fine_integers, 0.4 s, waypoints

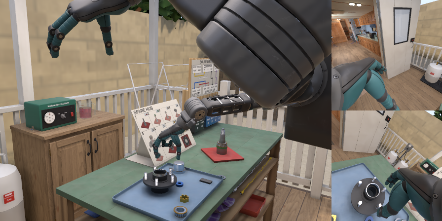R 548 77 1009, -1 0 -100, 83 56 -1, 70, tips 15 4 125, 24 89 126, 6 89 125, -10 40 66. L 336 520 1423, 48 -4 -88, -18 -98 -5, 96, tips 15 12 123, 21 -106 124, 4 -106 125, -13 -107 122. Base. Camera -222 785 1421, 73 -65 -21, -67 -75 2
54841,7711,100862,-14777,-27667,101,6972,1473,428,12466,2377,8919,12593,636,8881,12546,-1000,4014,6617,33598,52016,142340,-30284,2898,-7787,9600,1502,1196,12310,2111,-10564,12424,399,-10617,12530,-1256,-10692,12154,0,0,0

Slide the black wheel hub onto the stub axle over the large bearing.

54130,11209,99371,-15189,-27537,87,7075,1483,366,12461,2374,8990,12588,631,8969,12543,-1009,4014,6558,33596,52013,142353,-30291,2902,-7797,9600,1500,1195,12310,2111,-10563,12425,399,-10616,12531,-1257,-10692,12153,12,0,-2
